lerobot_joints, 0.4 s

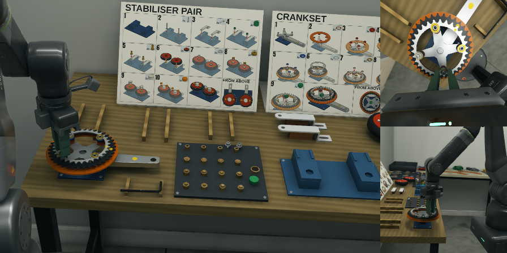R joints -1 27 112 0 42 57, 412 -58 80, 0 0 -100, -83 -56 0, 19. Torso joints 478. Base. Camera -441 -231 737, 81 -11 -57, -10 -99 5
{"j1.pos": -1.1, "j2.pos": 26.7, "j3.pos": 111.8, "j4.pos": -0.1, "j5.pos": 41.5, "j6.pos": 57.2, "grip.pos": 17, "t1.pos": 478.1, "forward.pos": 0.0, "left.pos": 0.0, "turn_left.pos": 0.0}

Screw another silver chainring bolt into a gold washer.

{"j1.pos": -1.3, "j2.pos": 26.7, "j3.pos": 111.8, "j4.pos": -0.1, "j5.pos": 41.6, "j6.pos": 7.1, "grip.pos": 17, "t1.pos": 478.1, "forward.pos": 0.2, "left.pos": 0.2, "turn_left.pos": 0.0}
